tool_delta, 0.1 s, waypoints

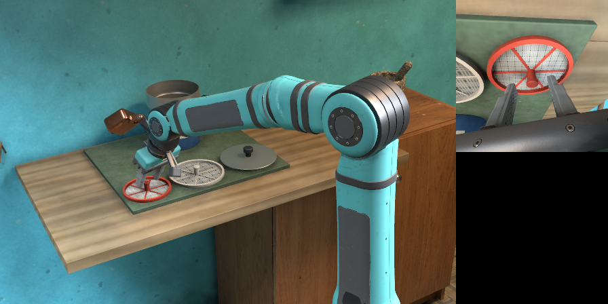R -238 776 1429, -36 87 35, -70 0 -72, 44. Base. Camera 827, -2 44 90, 100 4 0

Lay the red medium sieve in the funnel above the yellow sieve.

R500500514501500500500 B500500500
